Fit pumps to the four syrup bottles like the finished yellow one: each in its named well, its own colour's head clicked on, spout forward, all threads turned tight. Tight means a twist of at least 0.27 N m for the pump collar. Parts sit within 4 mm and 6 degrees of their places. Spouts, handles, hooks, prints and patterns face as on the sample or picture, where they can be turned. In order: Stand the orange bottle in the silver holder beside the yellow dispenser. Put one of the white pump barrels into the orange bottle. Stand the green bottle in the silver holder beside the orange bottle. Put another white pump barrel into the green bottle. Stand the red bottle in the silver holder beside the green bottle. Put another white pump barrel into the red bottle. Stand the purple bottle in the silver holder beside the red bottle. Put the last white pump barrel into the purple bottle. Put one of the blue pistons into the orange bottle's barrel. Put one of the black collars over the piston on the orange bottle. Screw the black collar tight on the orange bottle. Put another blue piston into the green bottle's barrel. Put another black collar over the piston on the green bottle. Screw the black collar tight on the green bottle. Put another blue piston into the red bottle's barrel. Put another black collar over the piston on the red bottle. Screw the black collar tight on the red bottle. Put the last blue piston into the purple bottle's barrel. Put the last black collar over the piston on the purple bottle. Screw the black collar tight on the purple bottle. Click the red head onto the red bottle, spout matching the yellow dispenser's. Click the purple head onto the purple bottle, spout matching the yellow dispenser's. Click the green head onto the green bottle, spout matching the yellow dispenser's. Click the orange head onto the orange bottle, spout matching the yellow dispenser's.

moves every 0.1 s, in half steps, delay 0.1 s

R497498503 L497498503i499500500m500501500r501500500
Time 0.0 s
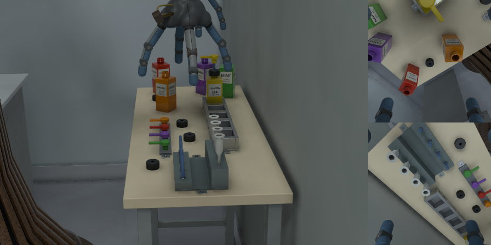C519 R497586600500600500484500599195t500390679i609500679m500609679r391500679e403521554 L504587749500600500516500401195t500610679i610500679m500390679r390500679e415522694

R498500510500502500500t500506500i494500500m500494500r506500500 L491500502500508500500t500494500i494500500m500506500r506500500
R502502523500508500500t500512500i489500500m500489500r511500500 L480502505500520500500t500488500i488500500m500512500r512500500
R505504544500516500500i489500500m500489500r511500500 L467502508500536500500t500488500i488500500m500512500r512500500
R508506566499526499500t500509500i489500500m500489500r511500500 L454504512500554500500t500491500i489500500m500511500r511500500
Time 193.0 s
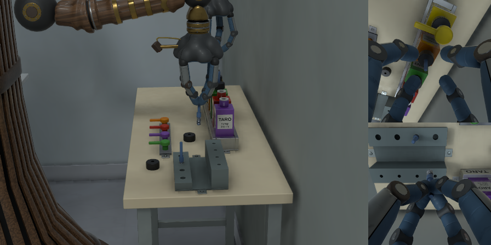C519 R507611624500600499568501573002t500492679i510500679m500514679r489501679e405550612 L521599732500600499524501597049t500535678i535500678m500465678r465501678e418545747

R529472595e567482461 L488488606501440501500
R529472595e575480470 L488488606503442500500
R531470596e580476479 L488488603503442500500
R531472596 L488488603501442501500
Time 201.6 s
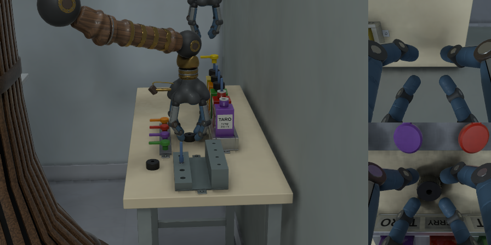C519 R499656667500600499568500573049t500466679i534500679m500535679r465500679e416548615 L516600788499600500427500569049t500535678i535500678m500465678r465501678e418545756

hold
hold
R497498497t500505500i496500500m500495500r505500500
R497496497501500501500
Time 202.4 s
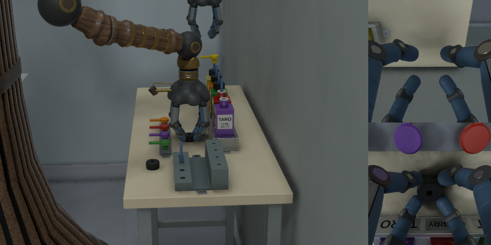C519 R499656666500600500568500573035t500473679i528500679m500528679r473500679e416547615 L516600788499600500427500569049t500535678i535500678m500465678r465501678e418545756

Rt500505500i495500500m500494500r506500500
Rt500501499i499500500m500498499r502500499
Rt500505497i493500497m500492496r509500496
Rt500510495i487500493m500485492r515500492
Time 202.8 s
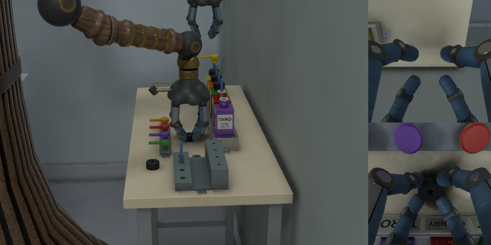C519 R499656666500600500568500573033t500474680i527500680m500527680r474500680e416547615 L516600788499600500427500568049t500535678i535500678m500465678r465501678e418545756

Rt500513493i482500490m500481490r519500489
hold
Rm499482491
Rr518499491
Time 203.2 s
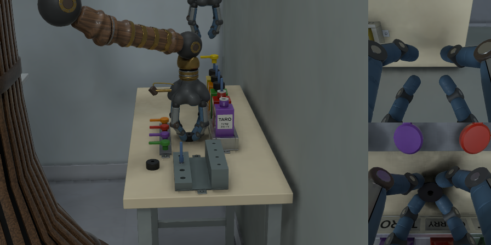C519 R499656666500600500568500573030t500476678i526500678m501526679r476501679e416547615 L516600788499600500427500569049t500535678i535500678m500465678r465501678e418545756

R497496497500498500500t500508496i488501494m499486493r513499493
R497484497500492500500i489501495m499487494r512499494
R499468499500480500500
R496444498500456500500
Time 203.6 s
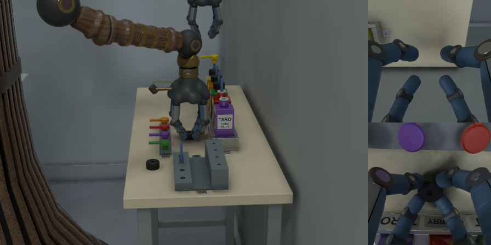C519 R499654666500600500565500576031t500475678i526500678m500526679r476500679e415548615 L516600788499600500427500569049t500535678i535500678m500465678r465501678e418545756

R496424498500434500500i488500494m499486493r514499493e485502489
R499416499500418500500t500510495i486500493m499485492r515499492e494500484
R501416499500408500500t500512495i483500492m499482491r518499491e505498479
R506416500500402500500t500512494e523492469
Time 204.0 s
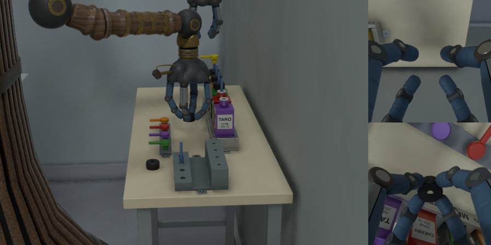C519 R499637666500600500517500598030t500475678i526500678m500525679r476500679e411549614 L516600788499600500427500568049t500535678i535500678m500465678r465501678e418544756

R513416502500398500500e548484454
R524422505499396501500
R535428509499396501500
R547434514500396500500
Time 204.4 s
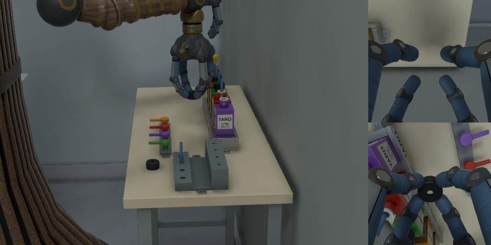C519 R503620668500600500444500583030t500475679i526500678m500525679r476500679e418546605 L516600788499600500427500568049t500535678i535500678m500465678r465501678e418544756

R556440517500400500500
R560448519501408501500
R558454520501420501500
R551464518500436500500
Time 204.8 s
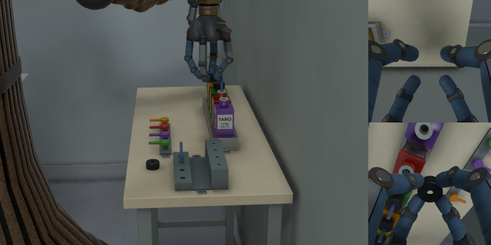C519 R516608671500600499403500524030t500475679i526500678m500525679r476500679e442534596 L516600787499600500427499569049t500535678i535500678m500465678r465501678e418544756

R543476515501450499500
R529492509503464500500
R511508501503478500500
R501510499501490499500
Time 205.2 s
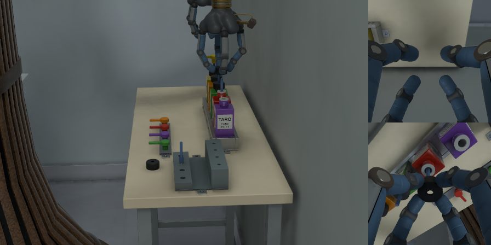C519 R525605674500600499401500489030t500475679i526500678m500525679r476500679e456525596 L516600788499600500427500568049t500535678i535500678m500465678r465501678e418545756

hold
hold
hold
R499502499
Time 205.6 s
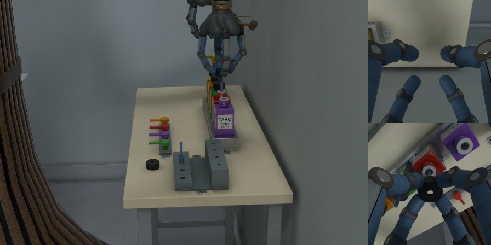C519 R525606674500600500401500487030t500475679i526500678m500525679r476500679e456525596 L516600788499600500427500568049t500535678i535500678m500465678r465501678e418545756

R499506499
R497510500499500499500
R497510500
R497508500
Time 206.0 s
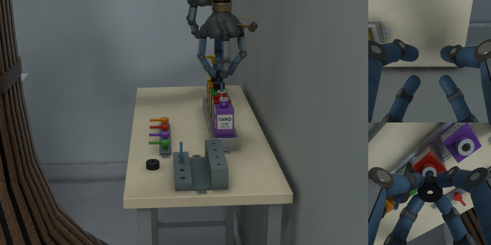C519 R525608674501600499401501487030t500475679i526500678m500525679r476500679e456525596 L516600788499600500427500568049t500535678i535500678m500465678r465501678e418545756

R499508499
R499510499
R499508499
R499508499500500497500
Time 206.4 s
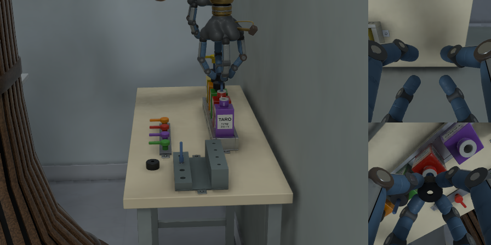C519 R525610674501600499401501487030t500475679i526500678m500525679r476500679e456525597 L516600788499600500427500568049t500535678i535500678m500465678r465501678e418545756

R499510499
R497510500
R497508497500500500500
R497508497
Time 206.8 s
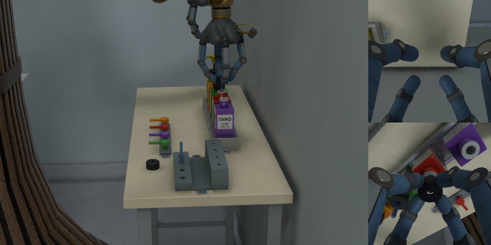C519 R525613675502600499401502487030t500475679i526500678m500525679r476500679e455526598 L516600788499600500427500568049t500535678i535500678m500465678r465501678e418545756

R499508499
R499508499
R499508499
R496510498
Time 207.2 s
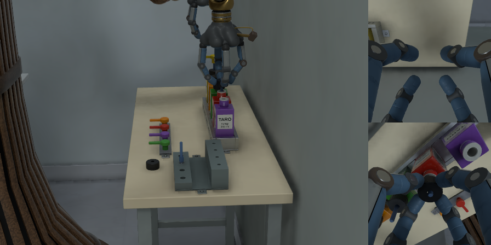C519 R525615675502600499401502487030t500475679i526500678m500525679r476500679e455526598 L516600788499600500427500569049t500535678i535500678m500465678r465501678e418545756

R496510498
R499508499
R499508499
R499508499
